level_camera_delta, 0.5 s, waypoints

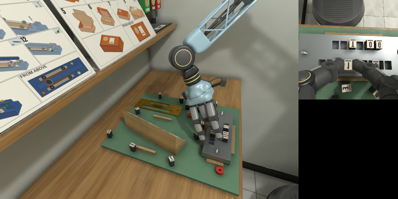R 220 437 473, 45 86 -25, -44 -3 -90, 9, tips 0 -18 175, 30 95 176, 0 15 178, -30 94 177. Camera 511, -4 56 83, 100 8 0

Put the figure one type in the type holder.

R500504500500500500491t500508497i500500500m500489495r500500500
